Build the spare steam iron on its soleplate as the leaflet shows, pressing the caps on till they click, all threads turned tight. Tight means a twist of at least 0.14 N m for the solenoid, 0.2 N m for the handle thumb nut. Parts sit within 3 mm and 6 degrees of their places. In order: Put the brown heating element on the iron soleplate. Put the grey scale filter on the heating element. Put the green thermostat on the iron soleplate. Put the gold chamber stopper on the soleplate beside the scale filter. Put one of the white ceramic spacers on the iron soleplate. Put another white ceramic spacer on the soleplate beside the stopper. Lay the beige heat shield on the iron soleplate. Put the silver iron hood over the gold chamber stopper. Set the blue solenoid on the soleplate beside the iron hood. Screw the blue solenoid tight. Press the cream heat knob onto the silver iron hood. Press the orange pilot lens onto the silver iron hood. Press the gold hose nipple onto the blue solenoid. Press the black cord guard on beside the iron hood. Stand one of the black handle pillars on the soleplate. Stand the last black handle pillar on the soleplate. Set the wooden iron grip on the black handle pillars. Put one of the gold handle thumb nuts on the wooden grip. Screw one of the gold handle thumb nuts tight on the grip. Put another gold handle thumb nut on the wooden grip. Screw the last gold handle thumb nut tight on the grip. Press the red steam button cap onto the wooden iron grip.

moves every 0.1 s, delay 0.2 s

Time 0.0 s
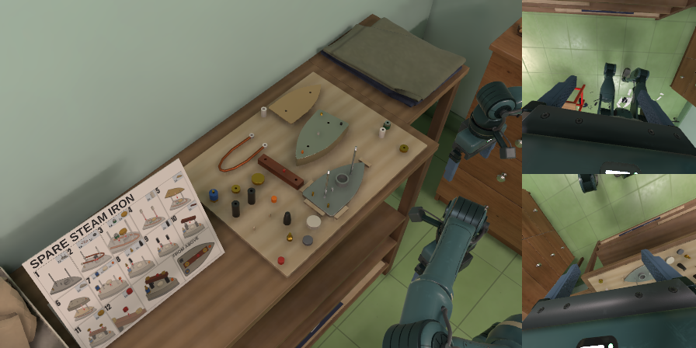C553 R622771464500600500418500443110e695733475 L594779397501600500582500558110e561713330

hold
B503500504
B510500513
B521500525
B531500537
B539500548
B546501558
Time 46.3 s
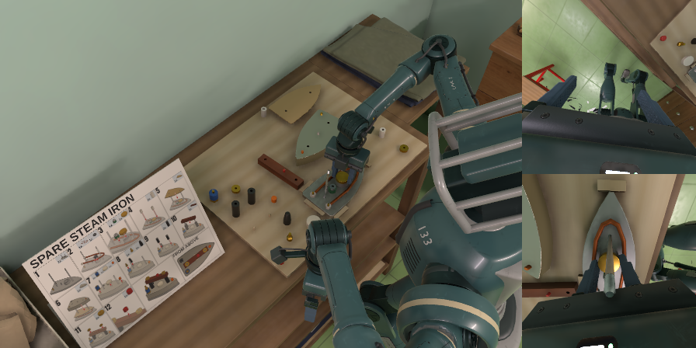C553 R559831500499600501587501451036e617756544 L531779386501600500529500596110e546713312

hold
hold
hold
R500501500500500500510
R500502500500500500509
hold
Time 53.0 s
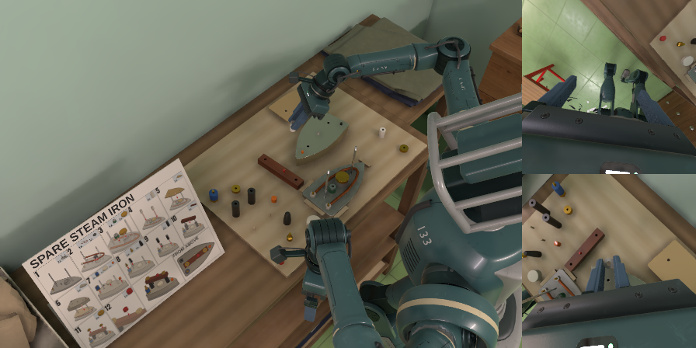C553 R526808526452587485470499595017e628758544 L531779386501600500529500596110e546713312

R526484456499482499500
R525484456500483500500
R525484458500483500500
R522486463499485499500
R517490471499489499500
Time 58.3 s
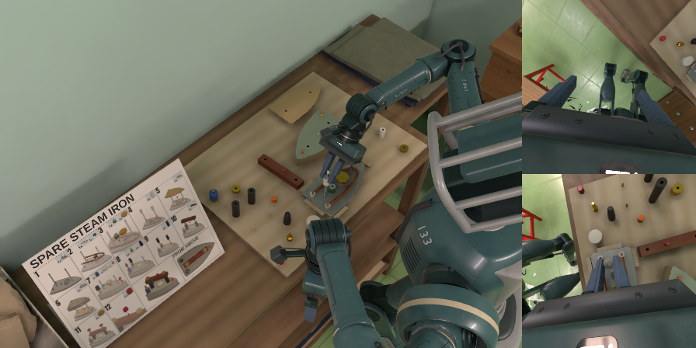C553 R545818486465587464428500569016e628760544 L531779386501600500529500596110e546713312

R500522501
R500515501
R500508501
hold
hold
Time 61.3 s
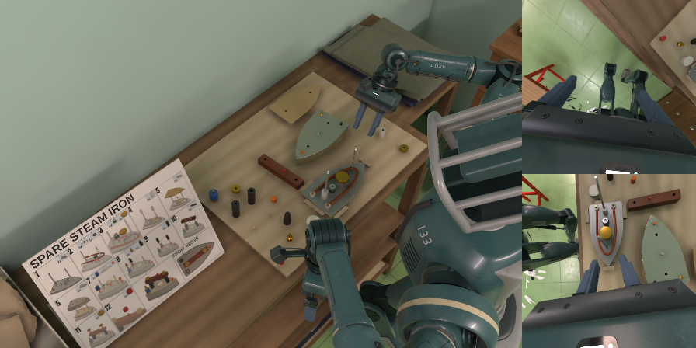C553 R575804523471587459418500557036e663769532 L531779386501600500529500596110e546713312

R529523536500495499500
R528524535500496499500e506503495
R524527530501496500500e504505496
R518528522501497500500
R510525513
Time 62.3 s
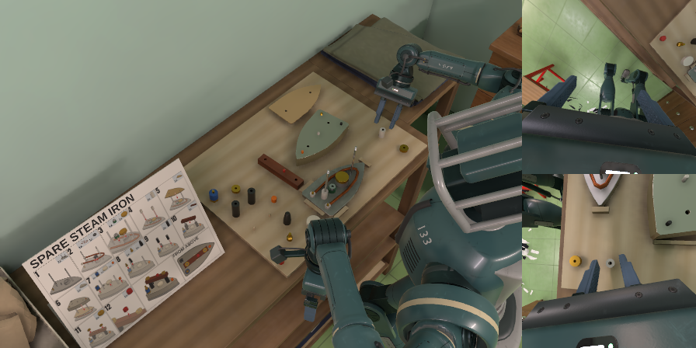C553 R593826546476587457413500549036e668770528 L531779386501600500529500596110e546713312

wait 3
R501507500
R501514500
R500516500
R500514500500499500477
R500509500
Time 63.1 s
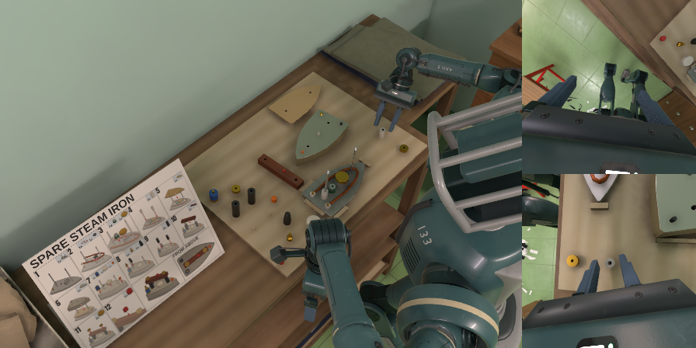C553 R593831546476587457413500549036e667770528 L531779386501600500529500596110e546713312

R500504500
hold
hold
hold
R500500500500500500496
R500499500
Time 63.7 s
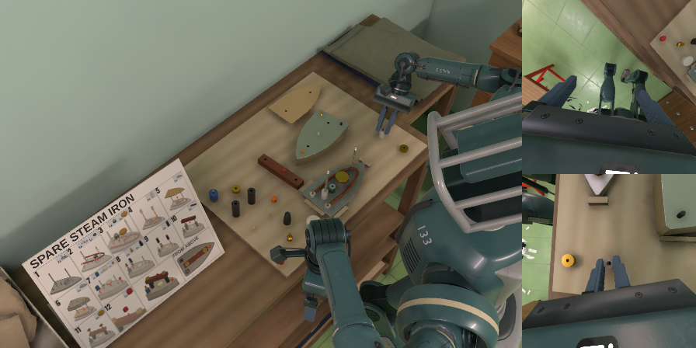C553 R593833546476587457412500548016e667770529 L531779386501600500529500596110e546713312

R500493500
R500485499e502503498
R497477496e502503498
R494471492e501501499
R487470483
R481472473
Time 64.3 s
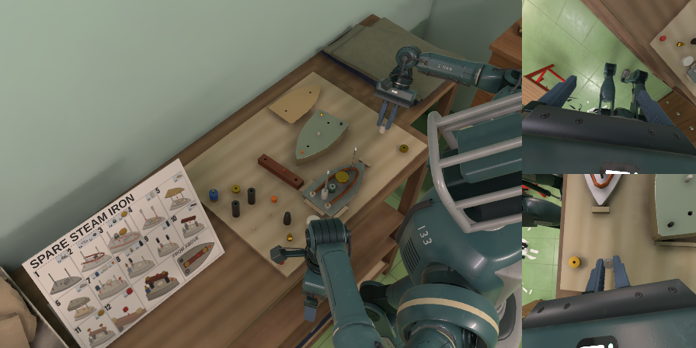C553 R591823544476587457413500548016e668771528 L531779386501600500529500596110e546713312

R477473468
R476473468
R476473468e489500508
R477473468
R477473468
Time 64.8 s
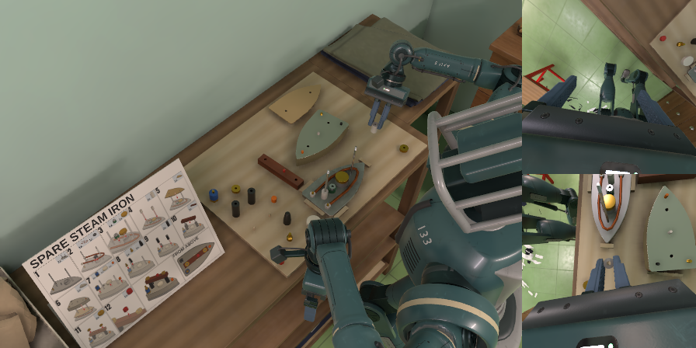C553 R580808527476587457413500548016e664769531 L531779386501600500529500596110e546713312

R478474469
R481479475
R486486481
R491496488
R496504495
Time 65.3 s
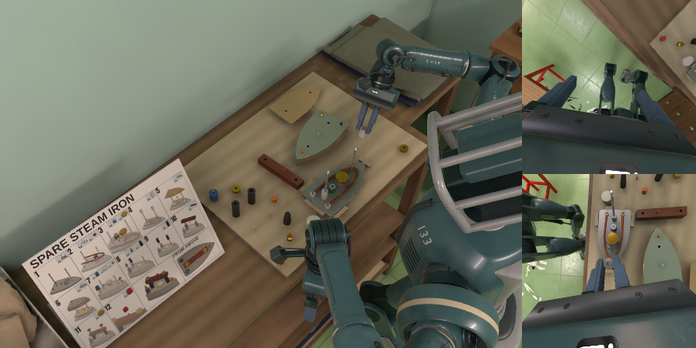C553 R569796512476587457412500548016e655765536 L531779386501600500529500596110e546713312

R499505499
hold
R500501500
hold
hold
hold
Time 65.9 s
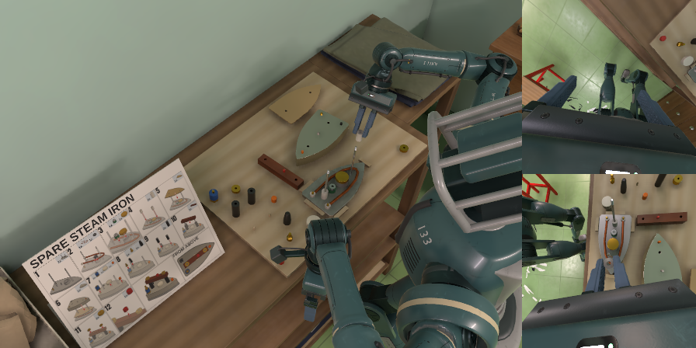C553 R568797511476587457412500548016e654765537 L531779386501600500529500596110e546713312

hold
R498501495500501500500
R496502490
R495505489
R496507491
R498509495500500501500
R500510499
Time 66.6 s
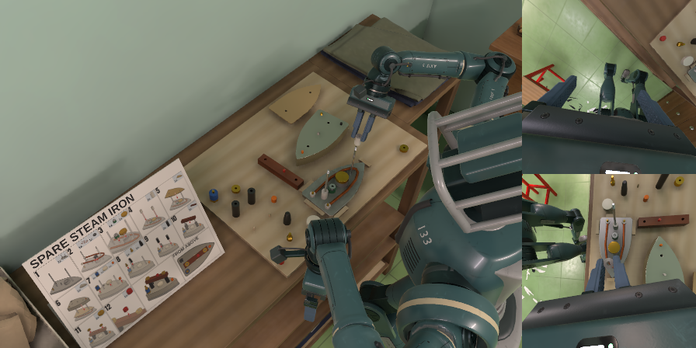C553 R566799507476587457413500549016e653764537 L531779386501600500529500596110e546713312

R500510500
R500509500
R500506501
hold
R500500500
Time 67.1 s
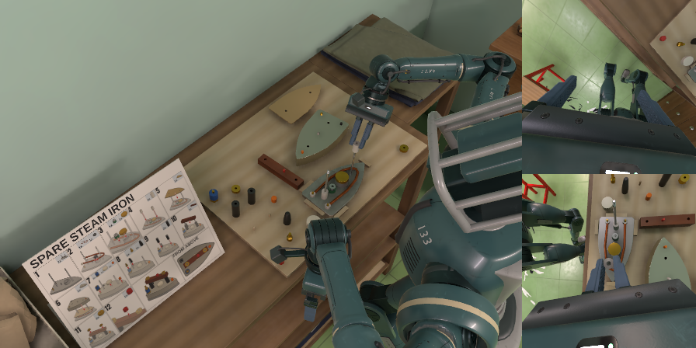C553 R566804506475587457413499549016e654764537 L531779386501600500529500596110e546713312

hold
R500501500
R500506500
R500512500
R500520500e501503499
R500527500e501504499
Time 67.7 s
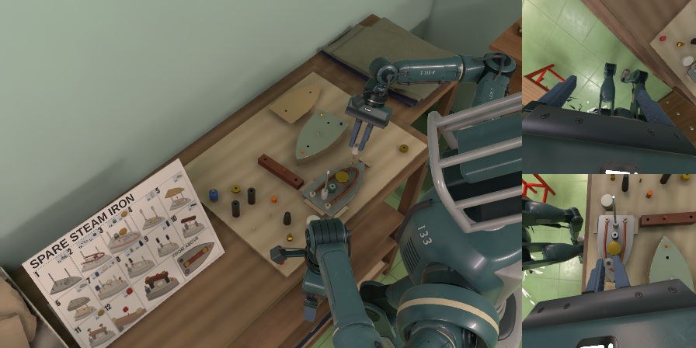C553 R566807506475587457413499549016e654764537 L531779386501600500529500596110e546713312

R500530500
R500531501
R500532500
R500528500
R501521500
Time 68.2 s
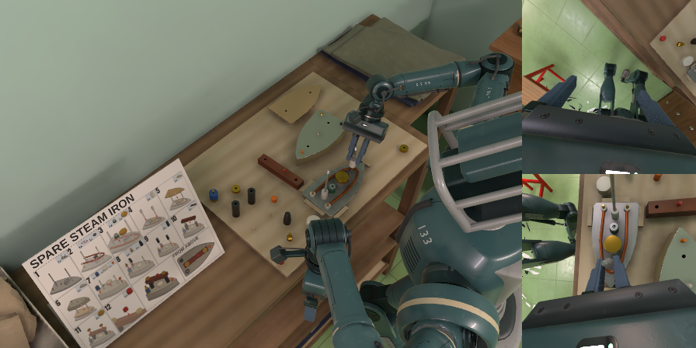C553 R565824507475587457413499549016e653764537 L531779386501600500529500596110e546712312

R500514500
R500508500
hold
hold
R500500500500500499510
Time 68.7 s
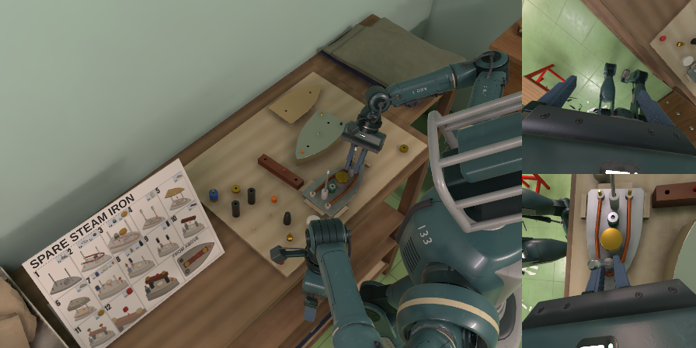C553 R566830507475587457413499549016e652764538 L531779385501600500529500596110e546712312

R500500500500500499509
R500500500
hold
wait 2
R500492500
R500483500
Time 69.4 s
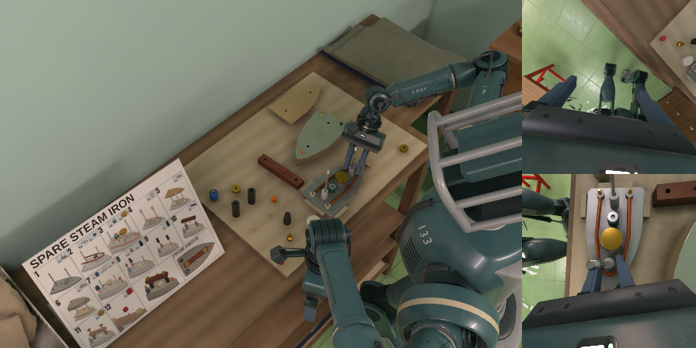C553 R566831507476587457413500549025e651764538 L531779386501600500529500596110e546712312

R500471500
R499460500
R500454500
R499452501500500500500e500504500
R496459507501501500500
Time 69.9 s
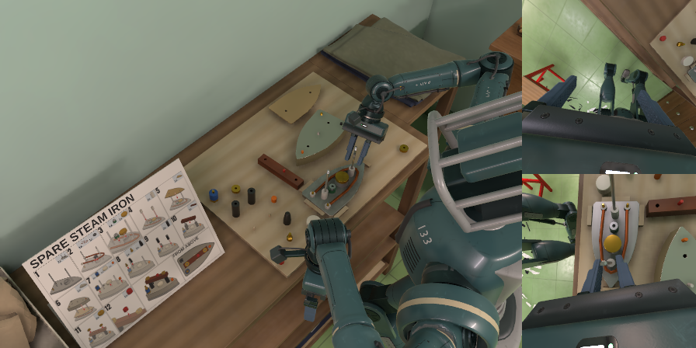C553 R566815507475587457413500549025e654764537 L531779386501600500529500596110e546712312

R491470515502502499500
R484487525503503497500
R479503534505504496540
R477514540506504496540
R476518542507504496540
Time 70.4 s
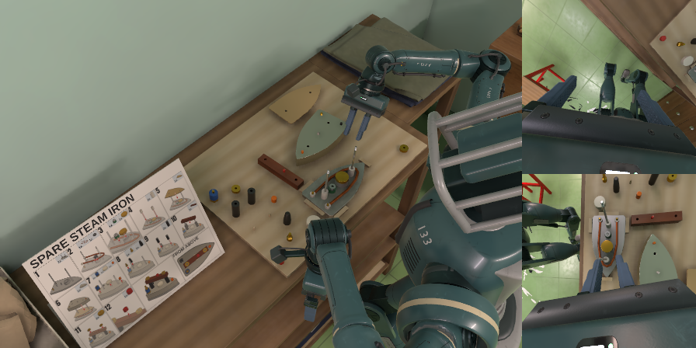C553 R561800515476589462415500552025e646762540 L531779386501600500529500596110e546713312

R475519543507505495540
R475520543507505495540
R475520543507505496540
R476520542507505496540
R476520543507505495537e463493501
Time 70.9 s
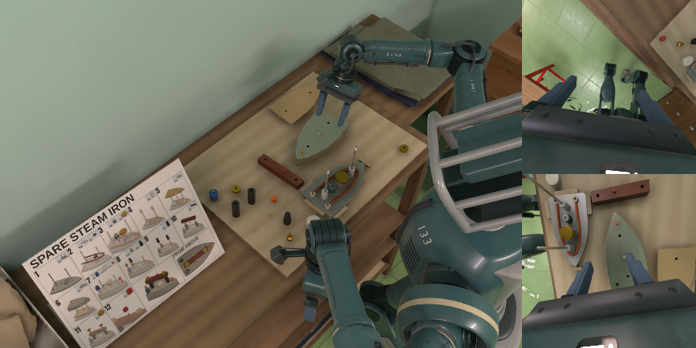C553 R547809538482595474420501560068e629758544 L531779386501600500529500596110e546713312

R476519543507504495500
R475518543507504496500
R476520542507505495500
R478518539506505495500
R481516533505504496500
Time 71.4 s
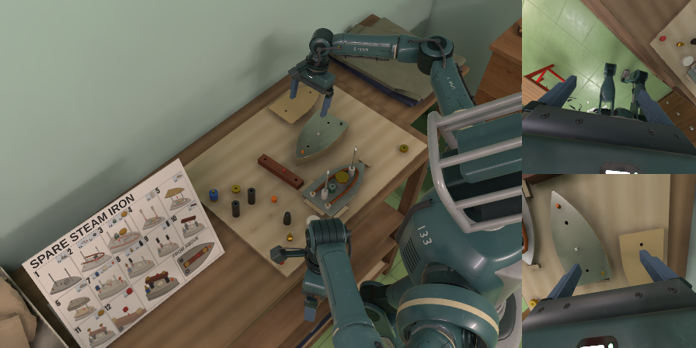C553 R533820561489599487425501566110e606757542 L531779386501600500529500596110e546713312

R488515522504502498500
R494514511
R498509504
R500504501501500500500
hold
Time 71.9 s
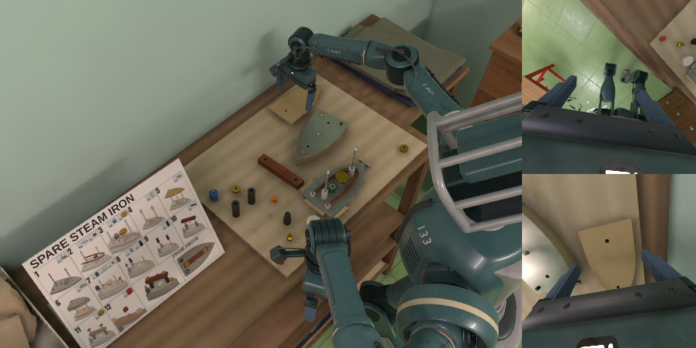C553 R526828574494600493428501570110e592761538 L531779386501600500529500596110e546713312

hold
hold
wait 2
R499503500
R499507500
R499510500
